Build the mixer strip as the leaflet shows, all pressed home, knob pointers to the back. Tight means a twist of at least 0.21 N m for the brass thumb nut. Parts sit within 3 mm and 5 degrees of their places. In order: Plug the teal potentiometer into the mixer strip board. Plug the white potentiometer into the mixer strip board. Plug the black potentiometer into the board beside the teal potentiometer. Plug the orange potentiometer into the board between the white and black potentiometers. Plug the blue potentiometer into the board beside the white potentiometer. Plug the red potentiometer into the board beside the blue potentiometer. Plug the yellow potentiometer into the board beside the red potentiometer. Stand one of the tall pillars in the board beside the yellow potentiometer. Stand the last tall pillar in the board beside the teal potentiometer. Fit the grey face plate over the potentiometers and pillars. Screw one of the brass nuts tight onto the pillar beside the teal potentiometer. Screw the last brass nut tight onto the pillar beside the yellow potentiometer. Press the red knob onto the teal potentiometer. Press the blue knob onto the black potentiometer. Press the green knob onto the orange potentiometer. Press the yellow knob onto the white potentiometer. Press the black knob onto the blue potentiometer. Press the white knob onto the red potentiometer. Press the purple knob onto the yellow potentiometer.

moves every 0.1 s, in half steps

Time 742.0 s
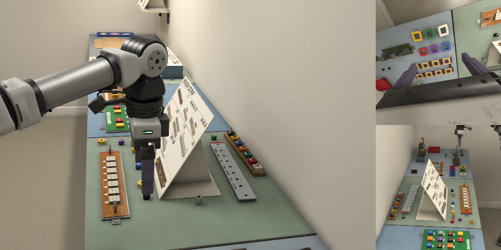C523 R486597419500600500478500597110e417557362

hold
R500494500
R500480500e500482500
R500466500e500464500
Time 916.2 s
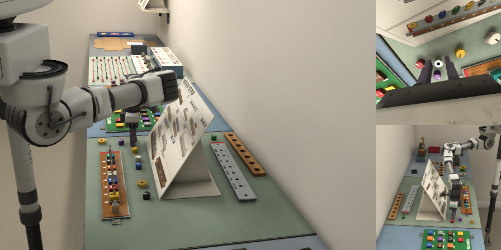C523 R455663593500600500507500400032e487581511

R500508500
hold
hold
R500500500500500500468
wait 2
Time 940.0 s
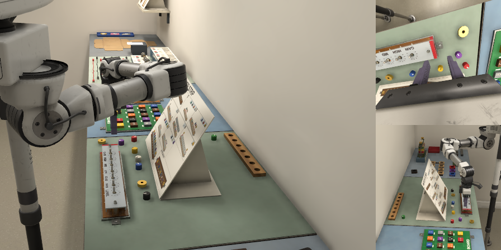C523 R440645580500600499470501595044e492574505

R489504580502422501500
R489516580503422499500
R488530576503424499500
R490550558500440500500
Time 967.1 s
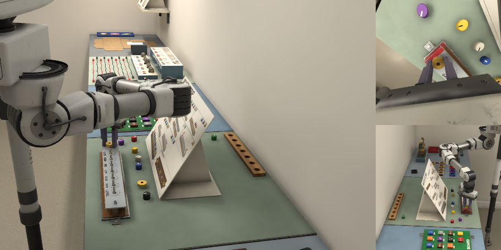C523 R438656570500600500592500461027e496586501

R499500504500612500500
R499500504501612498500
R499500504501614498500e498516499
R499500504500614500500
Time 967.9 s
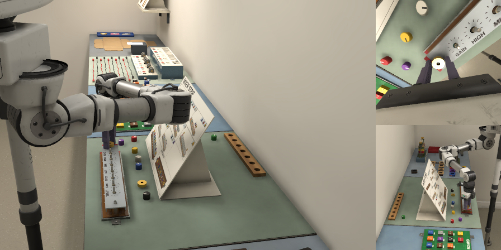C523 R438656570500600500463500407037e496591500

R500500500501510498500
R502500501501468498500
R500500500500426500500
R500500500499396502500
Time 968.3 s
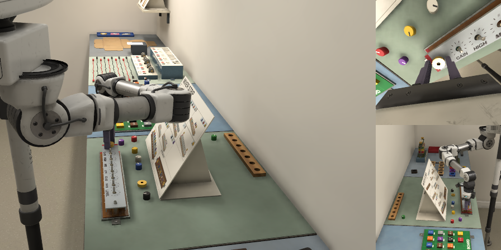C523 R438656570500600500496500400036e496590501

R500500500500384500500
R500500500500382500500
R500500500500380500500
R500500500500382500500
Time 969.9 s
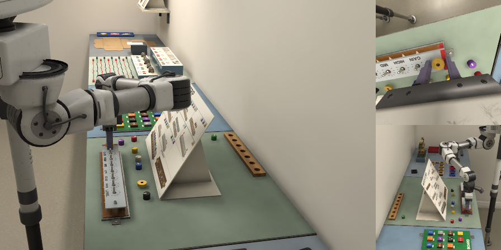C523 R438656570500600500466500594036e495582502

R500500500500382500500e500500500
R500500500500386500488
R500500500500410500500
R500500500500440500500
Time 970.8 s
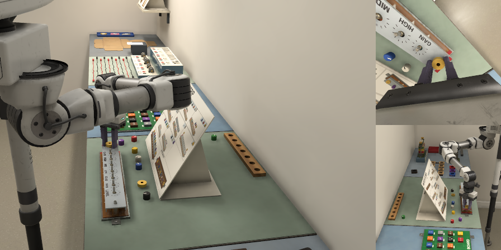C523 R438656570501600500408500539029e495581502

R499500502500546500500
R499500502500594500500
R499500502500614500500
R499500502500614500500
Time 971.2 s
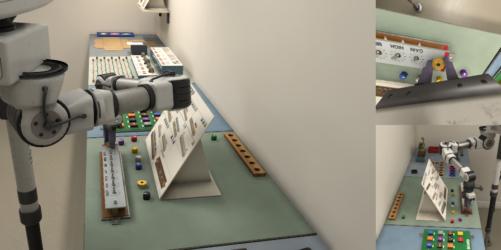C523 R438657570500600500450500586029e495582502

R499500502500614500500
R499500502500614500500e501512498
R499500502500616500500
R499498502500610500500
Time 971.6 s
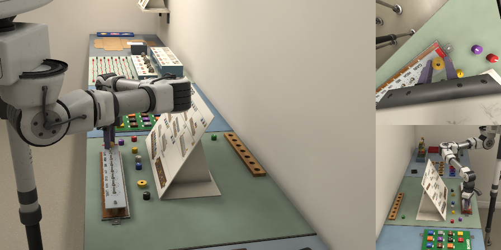C523 R438657570500600500530500595029e496583502

R499498502500584500500
R499498502500556500500
R499498502500544500500
R499498502500540500500
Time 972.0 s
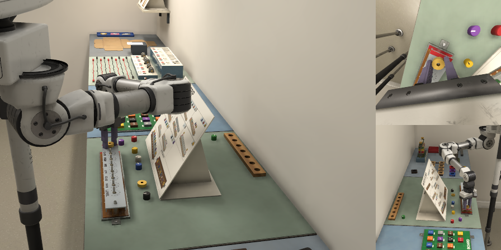C523 R438657570500600500566500575029e496584501

R499498502500540500500
R499498502500544500500
R499498502501570498500
R499498502501598498500
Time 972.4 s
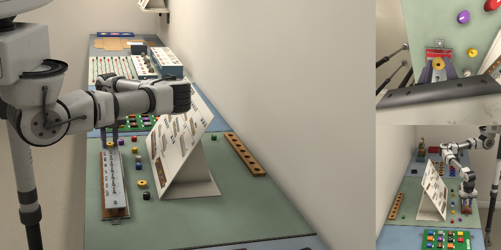C523 R438657570500600500591500541029e496584501

R499498502500612500500
R499498502500614500500
R499498502500614500500e501514498
R500500500500476500500
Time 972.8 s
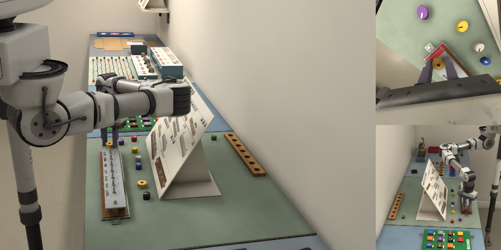C523 R438656571500600500595500469029e496586501

hold
hold
hold
hold
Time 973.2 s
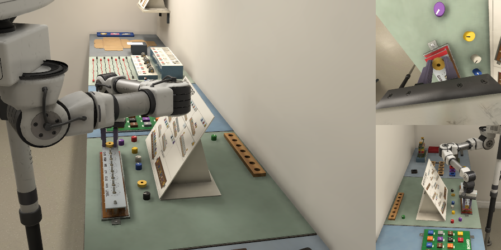C523 R438656571500600500600500502028e496586501

R499500497500506500490
R499500497500512500500
R499500497500514500500
R501500498500514500500
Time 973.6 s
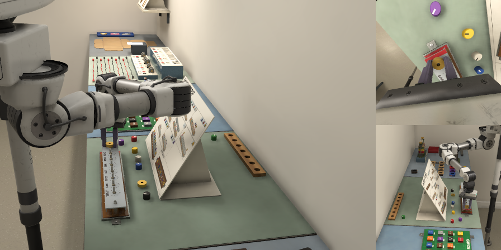C523 R438656570500600500600500494027e496586501

hold
R500500500500504500500
hold
hold
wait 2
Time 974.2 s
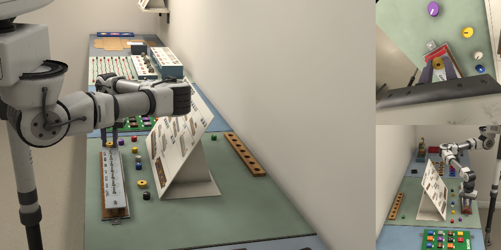C523 R438656570500600500600500491027e496586501

R500500500500512500500
R500500500500524500500
R500500500500528500500
R500500500500526500500
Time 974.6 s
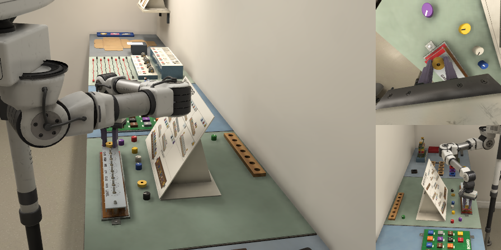C523 R438656570500600500597500477027e496586501

R500500500500518500500
hold
hold
R500500500500510500500
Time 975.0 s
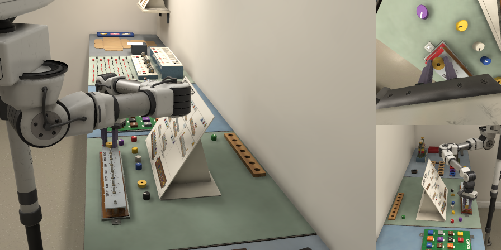C523 R438656570500600500595500469027e496586501

R500500500500522500500
R500500500500528500500
R500500500500526500500
R498500499500516500500
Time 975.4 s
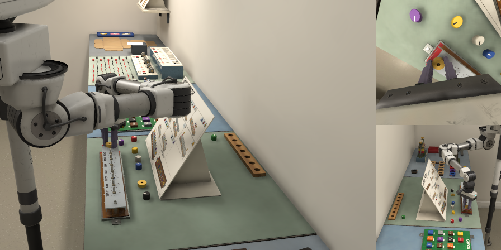C523 R438656570500600500589500454027e496586501

hold
hold
R500500500500506500500
R500500500500510500500
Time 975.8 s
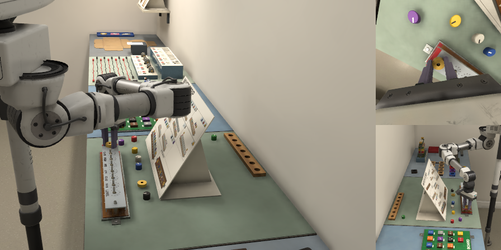C523 R438656570500600500587500451027e496586501

R500500500500512500500
R498500499500510500500
hold
hold
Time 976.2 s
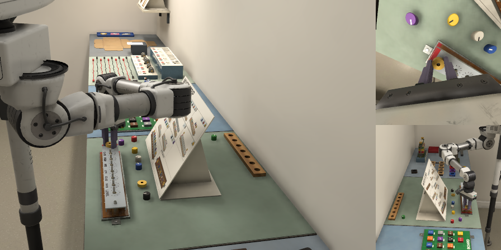C523 R438656570500600500584500446027e496586501

R498500499500504500511
hold
hold
hold
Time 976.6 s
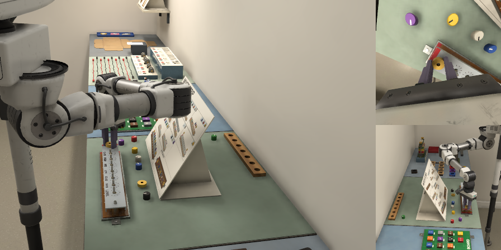C523 R438656570500600500584500446027e496586501

hold
hold
R502496501
R502474501
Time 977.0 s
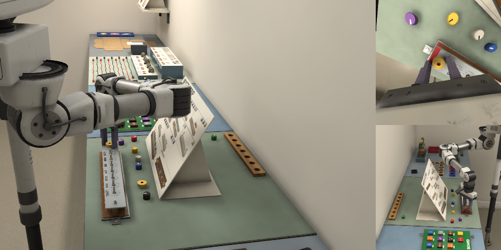C523 R438656570500600500583500445038e496586501

R502446501
R500418500
R500398500
R502402501
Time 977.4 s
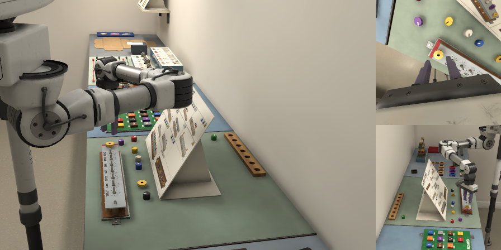C523 R438640570500600501583500445038e497578501

R502418501
R499444502
R500464500
R500482500
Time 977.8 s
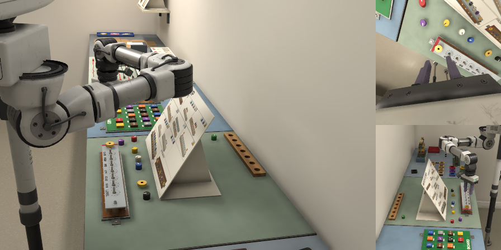C523 R438626570500600500583500445038e496571500

hold
hold
hold
hold
B499502499
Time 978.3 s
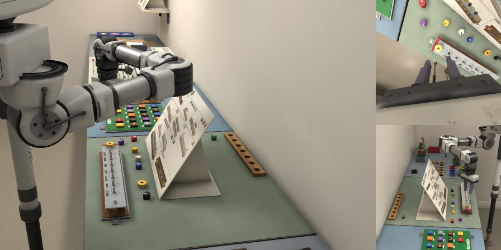C523 R438626570500600500583500445038e496571500

B498505498
B496508497
B495510496
B494512495
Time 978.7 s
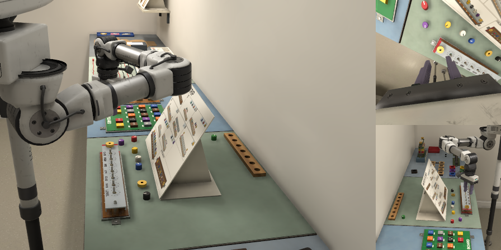C523 R438626573500600500583500444038e495571502

B492514494
B491517494
B490519493
B489521492
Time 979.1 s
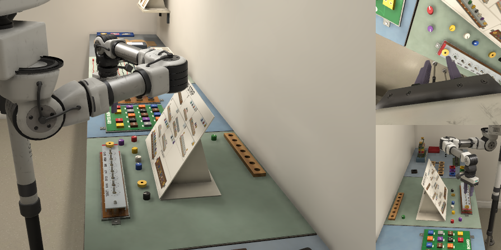C523 R436626580500600500582500442038e493571507

B488523490
B487526489
B486528489
B485530489
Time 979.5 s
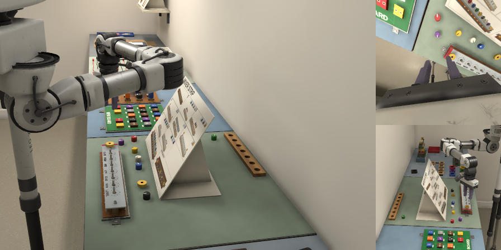C523 R435626589500600500580500440038e490571514

B484531488
B484533487
B483535486
B482537485
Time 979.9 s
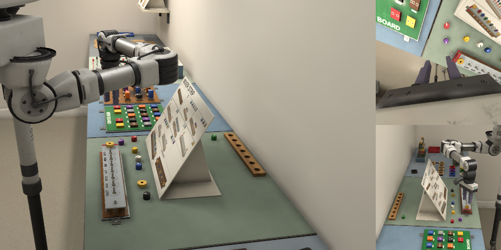C523 R435626601500600500577500437038e486571524

B480538485
B480539484
B480541484
B479542483
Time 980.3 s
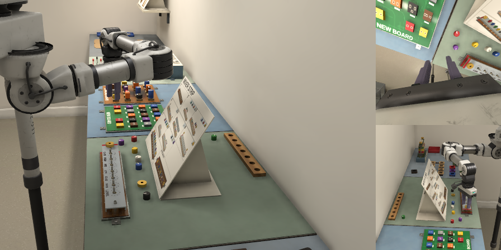C523 R434626615500600500574500433038e482571536

B478543483
B478544483
B478545482
B478545482
